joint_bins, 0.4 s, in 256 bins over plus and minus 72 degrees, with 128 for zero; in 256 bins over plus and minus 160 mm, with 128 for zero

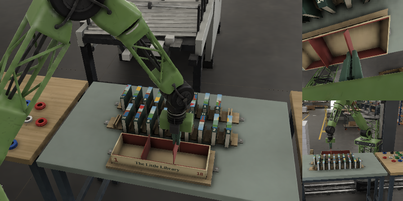R joints 13 36 115 0 29 -49, 748 -163 105, 0 0 -100, 59 -81 0, 2. Torso joints 640. Base. Camera 199 -758 933, 48 64 -61, 77 -63 -6

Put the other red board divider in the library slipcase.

128 128 128 128 127 128 0 128 128 128 128
